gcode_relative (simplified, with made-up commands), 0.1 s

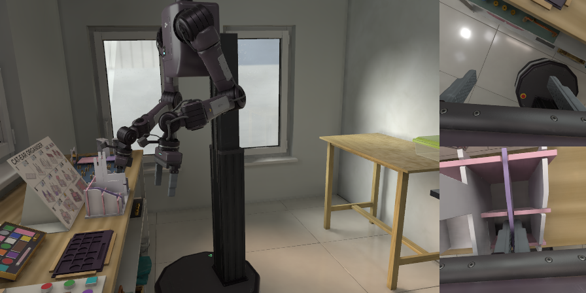R 375 -65 804, 28 -6 -96, -18 -98 1, 4. L 245 371 902, 17 3 -99, 17 -99 0, 110. Base. Camera 407 1342 1251, -33 -92 -22, -94 35 -3

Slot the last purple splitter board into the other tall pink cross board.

T1 G91 G1 X0.0 Y-0.1 Z-0.6 A0.0 B0.0 C0.2 S26.1
